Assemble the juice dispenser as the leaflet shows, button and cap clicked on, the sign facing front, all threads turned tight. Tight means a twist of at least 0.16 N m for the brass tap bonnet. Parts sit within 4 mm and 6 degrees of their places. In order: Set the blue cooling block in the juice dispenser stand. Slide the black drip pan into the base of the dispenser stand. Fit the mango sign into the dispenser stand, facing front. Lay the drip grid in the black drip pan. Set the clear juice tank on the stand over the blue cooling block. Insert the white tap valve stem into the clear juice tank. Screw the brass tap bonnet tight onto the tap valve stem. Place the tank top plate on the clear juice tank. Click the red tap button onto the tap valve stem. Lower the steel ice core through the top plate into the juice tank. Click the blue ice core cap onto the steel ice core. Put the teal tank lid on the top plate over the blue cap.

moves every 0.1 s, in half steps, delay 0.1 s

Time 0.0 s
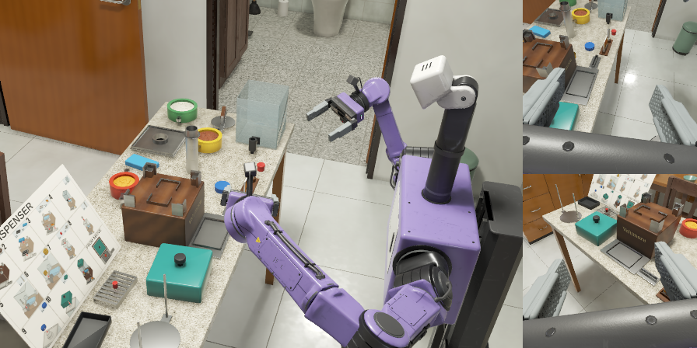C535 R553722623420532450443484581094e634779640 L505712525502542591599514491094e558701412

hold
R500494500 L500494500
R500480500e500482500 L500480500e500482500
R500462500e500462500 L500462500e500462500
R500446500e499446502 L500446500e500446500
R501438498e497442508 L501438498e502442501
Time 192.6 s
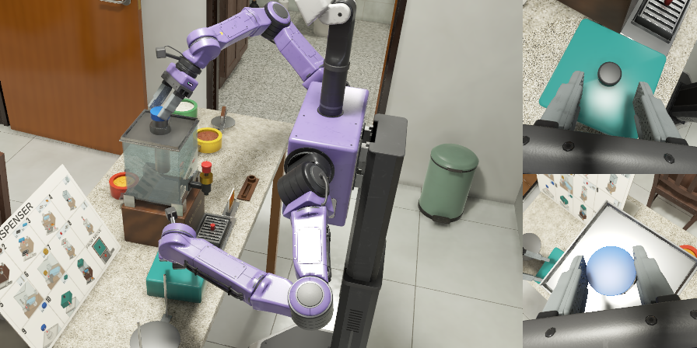C535 R441703600446577466447500585050e517668689 L460775541493577564599500511056e538735465

hold
hold
hold
R500502503
R500506503
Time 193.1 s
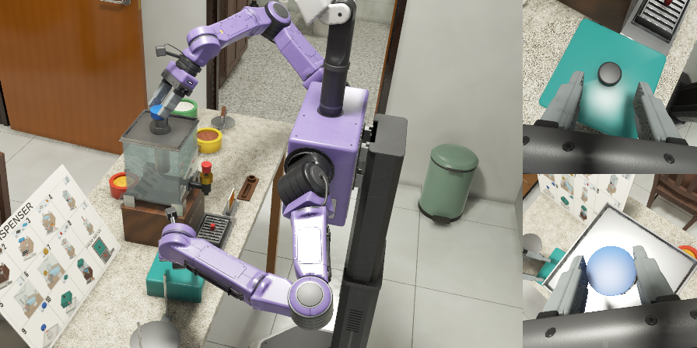C535 R441702600446577466447500585050e517668688 L460775541493577564599500511056e538735465

R500508503
R500510503499498502500
R499510502
R500512500
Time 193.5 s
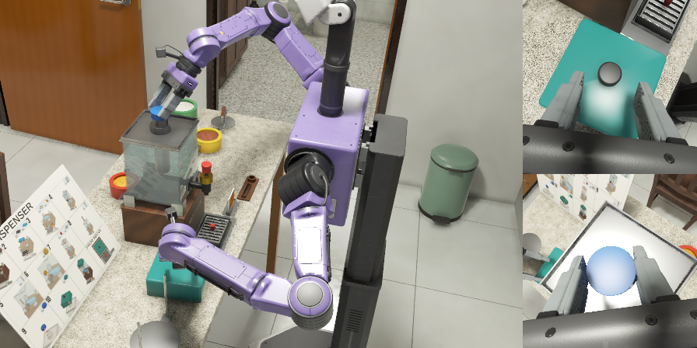C535 R441703600446576466447500585050e517668689 L460775541493577564599500511056e538735465

R500512500
R500512500
R500512500
R500512500
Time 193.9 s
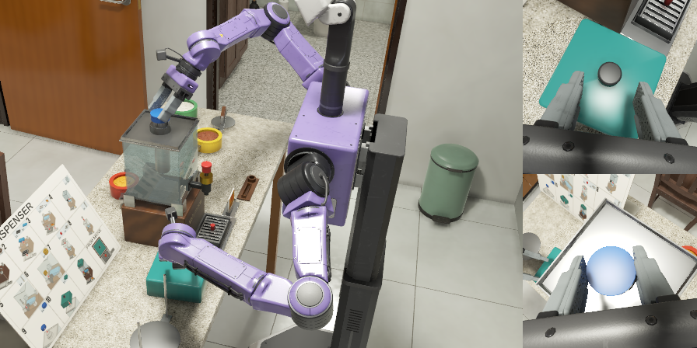C535 R440705600445576465446500584050e516669690 L460775541493577564599500511056e538735465

R502510501
R500500500
hold
hold
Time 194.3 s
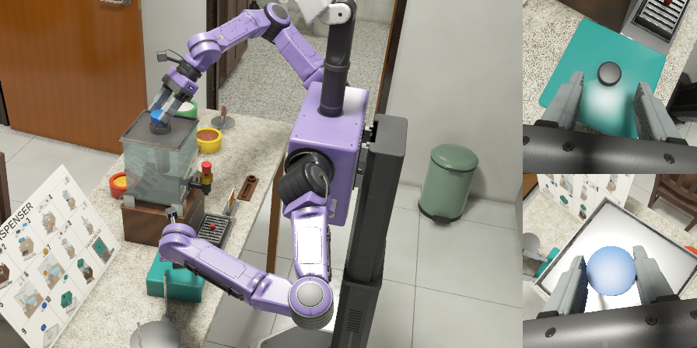C535 R441706600445576465446500584050e516669690 L461775540493577564599500511056e538735465

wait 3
R499504502
R499508502
R496514502
R496522502
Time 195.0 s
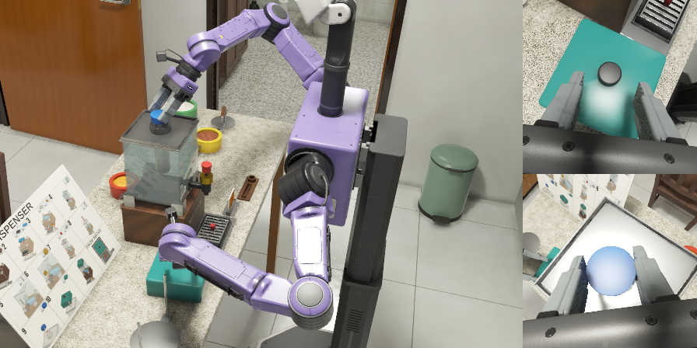C535 R440706600445576465446500584050e516669690 L460775540493577564599500511056e538735465

R493528502
R492534504
R490538503
R489540504
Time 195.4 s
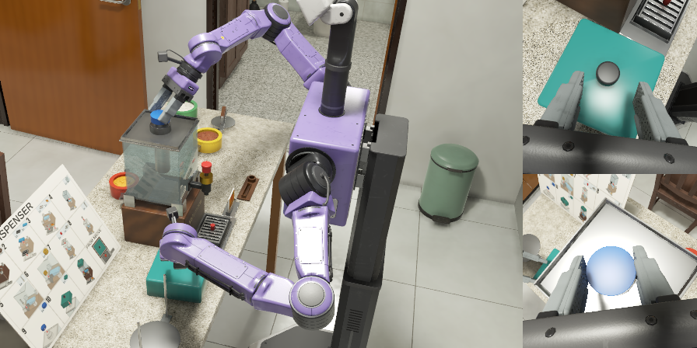C535 R440706600444575464446500584050e516670691 L461775540493577564599500511056e538735465

hold
hold
R492530504
R495520503
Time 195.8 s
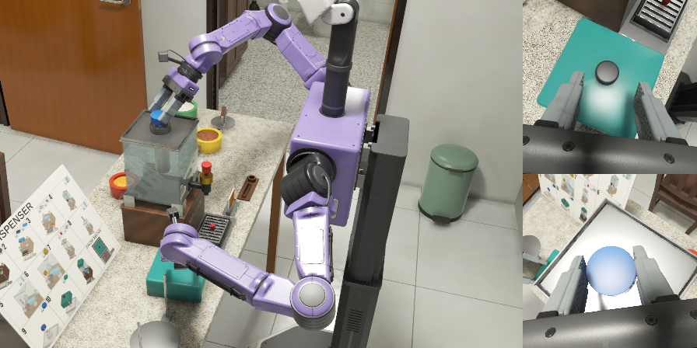C535 R440706600443574464446500584050e516670691 L461775540493577564599500511056e538735465

R497510500
R500502500
hold
R502500501
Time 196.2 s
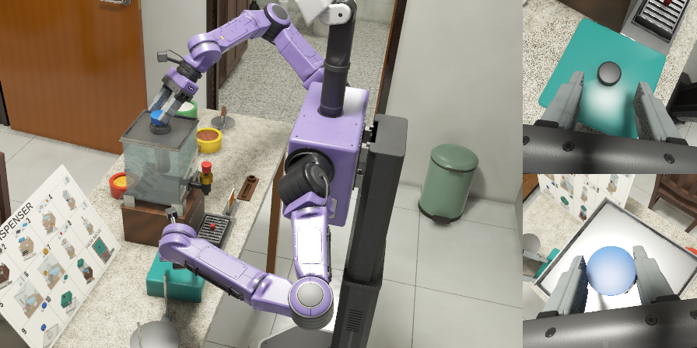C535 R440706600445576464446500584050e516670690 L460775541493577564599500511056e538735465

hold
hold
R502502501501500498518 L500514513
L498528524
L497542536
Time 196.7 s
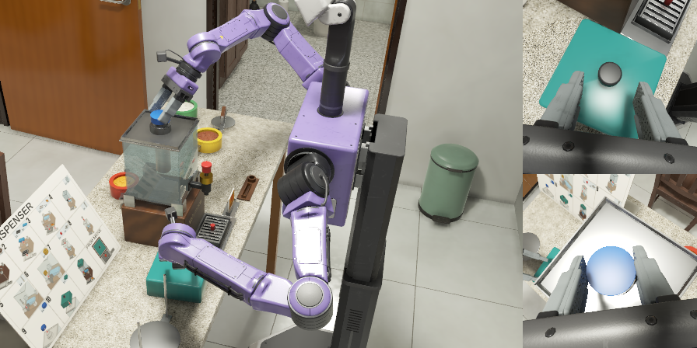C535 R441706600445576465446500584068e516670690 L460776542493577564599500511056e537735465

R502496501 L496544537
R509484507 L498538532
R522470517 L498528522
R538464536 L500516513
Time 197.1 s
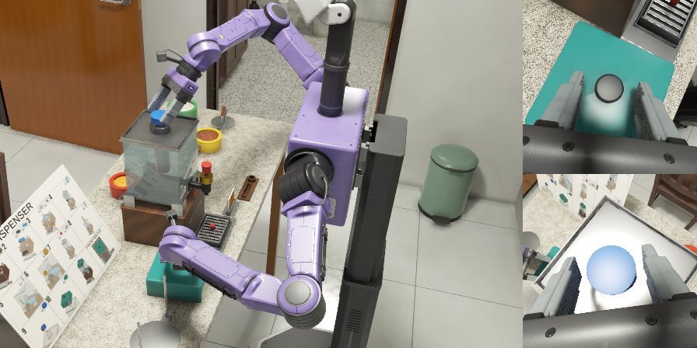C535 R441705601446576465446500584068e517669690 L460783547493577564599500511056e533734465

R550466553499496502500 L501506506500500500460
R558478575498494503500 L500500503500500500460
R562492593496490505472 L499500502500500500460
R564502602496488505500
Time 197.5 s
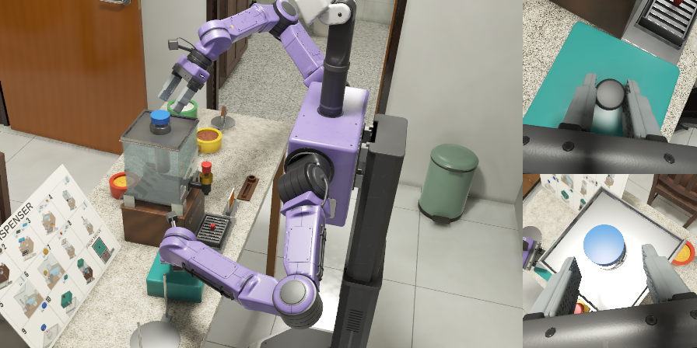C535 R449700609445576464445500583068e524669698 L460785549493577564599500511030e531734465

R565508605496488505500 L502500501
R565510605498488503500
R561510600498488503500
R552510582498490503500
